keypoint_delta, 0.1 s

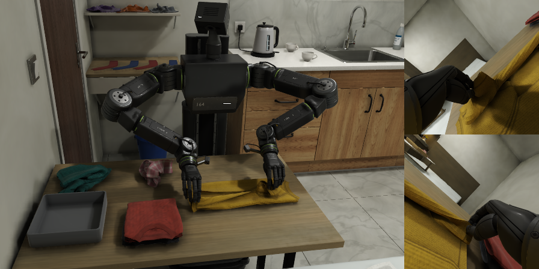R 0 691 984, 10 84 -54, 16 -55 -82, 0, tips 12 38 102, 15 50 105, 3 48 104, -10 43 103, -23 45 92. L 255 681 1058, 3 89 -45, -6 45 89, 0, tips 10 -44 100, 19 -46 105, 2 -48 106, -11 -40 102, -24 -43 92. Base. Camera 1489, 1 42 91, 100 -2 0

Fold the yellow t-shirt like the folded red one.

R503492489496505511496507509t504522488i502482493m501493497r500501500l500500500 L502484481500503511501505510t506481489i498517492m502511495r500500500 B500500500
